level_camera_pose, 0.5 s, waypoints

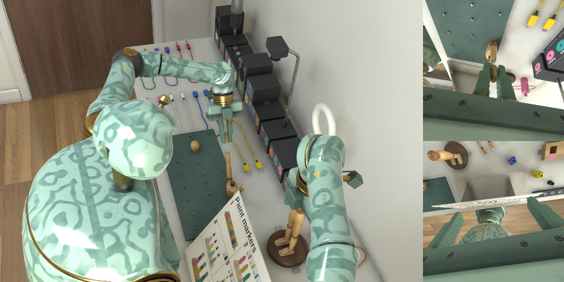R 224 867 597, 0 100 0, 34 0 -94, 110. L 90 1139 1099, 12 88 -45, 97 -1 24, 12. Base. Camera 1322, 3 72 69, 100 -4 0
R556717399500600500534500406110 L522785525512588455597499524012 B500500500

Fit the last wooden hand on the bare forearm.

L523788523512588455597499524000
